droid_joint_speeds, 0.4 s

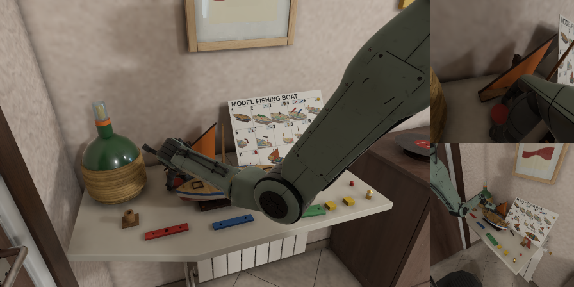R joints -31 19 73 -36 -69 95, 674 239 19, 29 25 -93, 64 -76 -1, 39, tips 20 16 149, 20 95 150, 8 52 90, -13 48 80. Torso joints 758. Camera -116 338 569, 85 -27 -46, -32 -95 -3

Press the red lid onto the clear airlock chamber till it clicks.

[0.00, 0.00, 0.01, 0.00, 0.00, 0.00, 0.80, 0.001, 0.030, 0.000, 0.000, -0.035, 0.000, 0.000, 0.000, 0.000, 0.000, 0.000, 0.000, 0.000]
